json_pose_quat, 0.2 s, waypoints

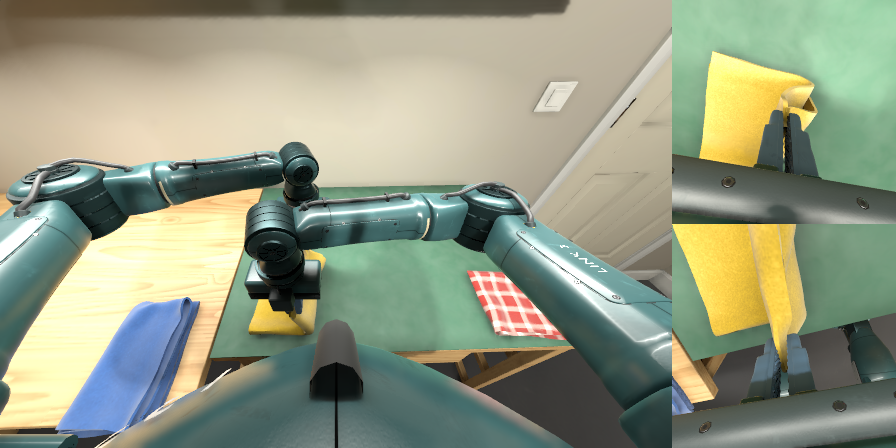R 304 80 902, 0 0 -100, 0 -100 0, 9. L 466 70 900, 0 2 -100, 0 -100 -2, 4. Base. Head 0 45. Camera 111 0 1317, 71 0 -71, 0 -100 0
{"right": {"position": [0.304, 0.080, 0.902], "rotation": [0.000, -1.000, 0.001, 0.001], "gripper": 0.009}, "left": {"position": [0.466, 0.070, 0.900], "rotation": [0.008, -1.000, -0.002, 0.002], "gripper": 0.004}, "base": [0.000, 0.000, 0.000], "head": [0.001, 0.787]}

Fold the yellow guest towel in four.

{"right": {"position": [0.304, 0.110, 0.882], "rotation": [-0.028, -1.000, 0.001, 0.001], "gripper": 0.005}, "left": {"position": [0.465, 0.110, 0.880], "rotation": [-0.020, -1.000, -0.002, -0.001], "gripper": 0.000}, "head": [0.002, 0.786]}
